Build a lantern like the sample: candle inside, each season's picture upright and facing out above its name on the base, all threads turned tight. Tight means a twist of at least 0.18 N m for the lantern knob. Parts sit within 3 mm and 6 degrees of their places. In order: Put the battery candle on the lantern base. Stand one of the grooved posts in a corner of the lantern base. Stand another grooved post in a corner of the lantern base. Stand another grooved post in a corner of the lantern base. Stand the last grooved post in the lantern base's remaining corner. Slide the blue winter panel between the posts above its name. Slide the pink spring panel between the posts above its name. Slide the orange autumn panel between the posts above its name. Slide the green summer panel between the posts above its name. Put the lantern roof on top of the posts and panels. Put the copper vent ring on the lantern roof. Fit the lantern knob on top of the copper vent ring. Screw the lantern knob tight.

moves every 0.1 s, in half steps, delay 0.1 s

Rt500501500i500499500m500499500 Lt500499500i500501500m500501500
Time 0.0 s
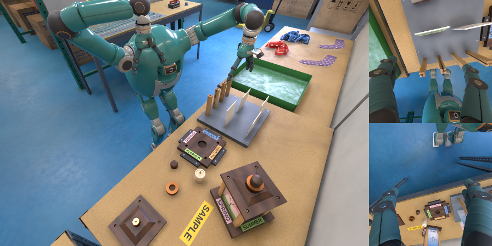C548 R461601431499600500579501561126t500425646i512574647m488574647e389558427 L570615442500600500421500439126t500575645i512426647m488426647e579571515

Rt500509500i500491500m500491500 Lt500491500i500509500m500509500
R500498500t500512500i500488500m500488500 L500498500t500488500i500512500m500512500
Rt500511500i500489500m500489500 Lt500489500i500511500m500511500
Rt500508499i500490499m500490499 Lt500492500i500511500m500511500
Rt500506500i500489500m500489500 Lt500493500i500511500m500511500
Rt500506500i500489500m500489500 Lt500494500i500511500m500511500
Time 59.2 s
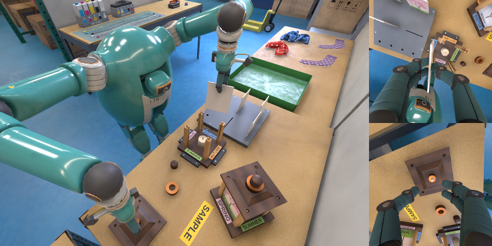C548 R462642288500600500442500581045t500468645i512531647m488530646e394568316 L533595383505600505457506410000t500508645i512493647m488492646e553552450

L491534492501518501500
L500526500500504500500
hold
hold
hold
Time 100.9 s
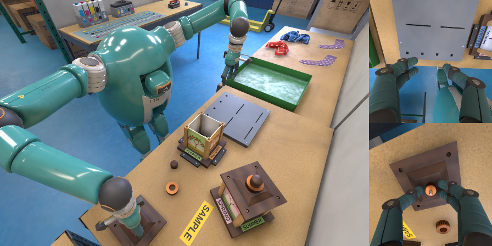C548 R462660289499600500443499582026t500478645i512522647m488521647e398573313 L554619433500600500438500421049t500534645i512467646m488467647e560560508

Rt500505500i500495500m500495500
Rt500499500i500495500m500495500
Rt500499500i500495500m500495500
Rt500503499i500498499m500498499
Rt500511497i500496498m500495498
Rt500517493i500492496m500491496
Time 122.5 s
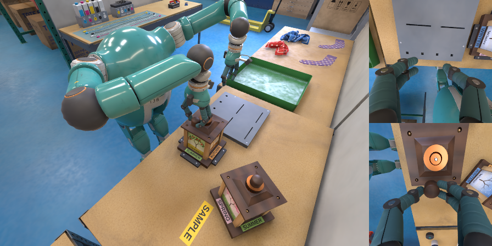C548 R512614361499600500583501445024t500480645i512521646m488520646e450566321 L554619433500600500438500421049t500534645i512467646m488467647e560560508

R538460530501414499500e543492530
R533488526500422500500
R529514522499436499500
R517536514500462500500
R506538506500486500500
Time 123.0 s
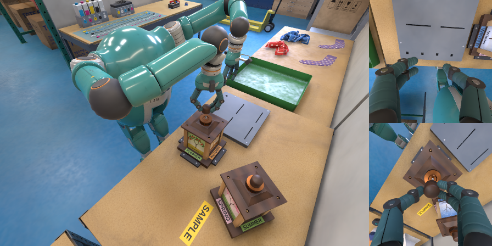C548 R521608368499600500599501514024t500480645i512521646m488520646e461566328 L554619433500600500438500421049t500534645i512467646m488467647e560560508

R500524500
hold
hold
R500500500
hold
R499504499
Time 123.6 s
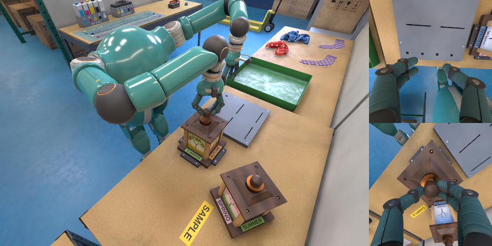C548 R522613369499600500598501520024t500480645i512521646m488520646e462569328 L554619433500600500438500421049t500534645i512467646m488467647e560560508

R497508497501498501500
R499512499
R500512500
R500512500
R500512500
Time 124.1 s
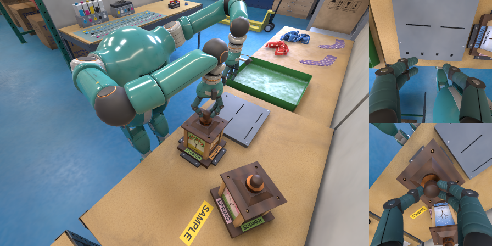C548 R522615369499600501598501521024t500480645i512521646m488520646e461570327 L554619433500600500438500421049t500534645i512467646m488467647e560560508

R500512500
hold
R500500500
hold
R500500500
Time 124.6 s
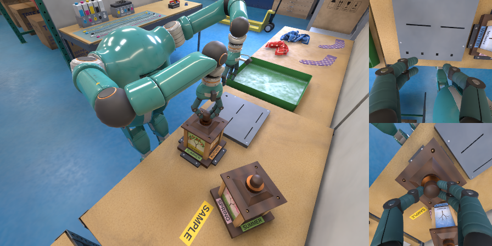C548 R521616369499600501598501521023t500480645i512520646m488520646e461571327 L554619433500600500438500421049t500534645i512467646m488467647e560560508

hold
hold
hold
R501500501499526499500t500517493i500486495m500486495
R501500501499556499500t500521491i500483494m500483494
R501500501499584499500
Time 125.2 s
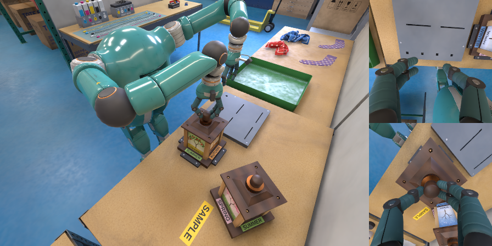C548 R522616369499600500600501508023t500480645i512520646m488520646e461571327 L554619433500600500438500421049t500534645i512467646m488467647e560560508

R500500503500606500500m500483494
R500500503500616500500
R501500501500618500500e496480504
R501500501500620500500
R501500501501620499500
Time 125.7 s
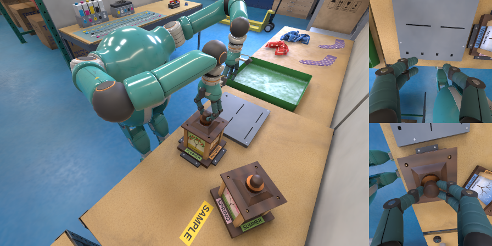C548 R522616369499600499562500421022t500480645i512520646m488519646e461567328 L554619433500600499438500421049t500534645i512467646m488467647e560560508

R501500499501618499500
R501500499500618500500e497482503
R501500499500620500500
R501500501500620500500
R501500499500618500500e494478506
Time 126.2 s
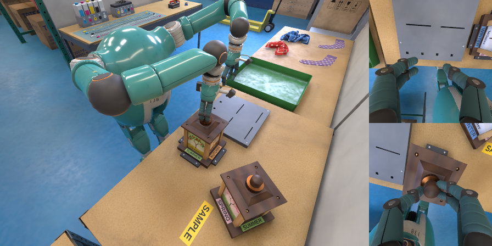C548 R522616369500600499458499409022t500480645i512520646m488519646e460563329 L554619433500600500438500421049t500534645i512467646m488467647e560560508

R501500499500618500500
R501500499501618499500
R501500499501618499500
R500500497500620500500e493476507
R500500497500620500500
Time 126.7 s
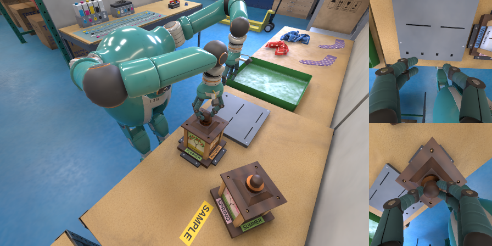C548 R522616369500600500400500496022t500480645i512520646m488519646e459558330 L554619433500600500438500421049t500534645i512467646m488467647e560560508

R499500499500618500500
R499500499501618499500
R499500499501618499500e493472510
R499500499500620500500
R499500499500620500500
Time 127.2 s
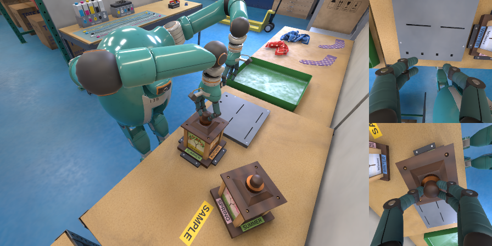C548 R522616368500600499451500587022t500480645i512520646m488519646e457551332 L554619433500600500438500421049t500534645i512467646m488467647e560560508

R500500500500618500500
R499500501500618500500
R499500501500610500500
R499500501501570499500
R499500499500526500500
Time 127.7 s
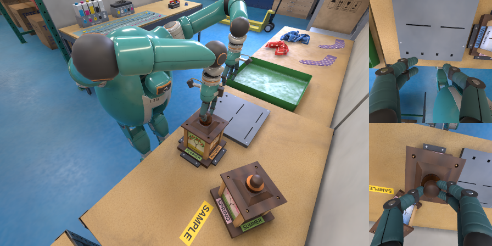C548 R522616369499600499549501587022t500480645i512520646m488519646e456545336 L554619433500600500438500421049t500534645i512467646m488467647e560560508

hold
R500500500500500500500
Rt500516494i500488496m500487496
R501500499t500506498i500496499m500496499
Rt500499500i500501500m500501500
R503500500t500498500i500502500m500502500
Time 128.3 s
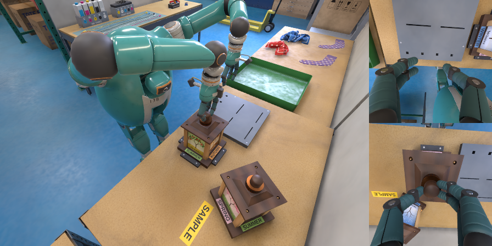C548 R522616368499600499554501584024t500479645i512520646m488520646e456544336 L554619433500600500438500421049t500534645i512467646m488467647e560560508

R501500501500494500500t500497500i500503500m500503500
R500500500500474500500
R501500499500448500500
R501500499500418500500t500499500e504514493
R501502501500394500500t500498500m500501500
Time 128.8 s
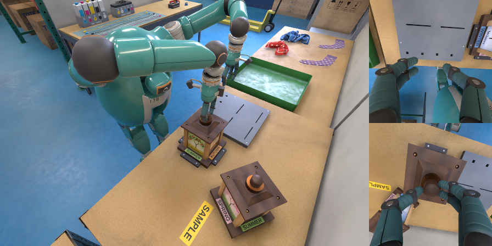C548 R522616368500600499529501596030t500476645i512523646m488523646e456546335 L554619433500600500438500421049t500534645i512467646m488467647e560560508

R501500501500384500500t500499500
R501500501499382501500t500499500
R501500501499382501500i500501500
R500500503500380500500m500501500
R500500503500380500500t500499500e503518491
